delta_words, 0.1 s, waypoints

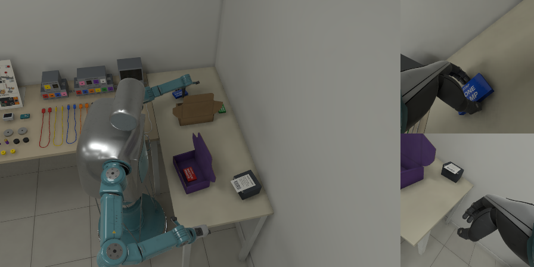R 77 1466 588, -7 98 20, 95 0 32, 26, tips 15 27 124, 21 67 125, 4 68 125. L -43 1570 1633, 0 100 0, 52 0 -86, 63, tips 15 -7 125, 21 -84 125, 4 -85 125. Base. Camera 2387, 5 78 63, 100 -6 0

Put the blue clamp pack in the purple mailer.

R right 0 tipaway 0 open 1t500500500i500500500m500500500 L right 0 close 8t500496500i500504500m500505500 B500500500
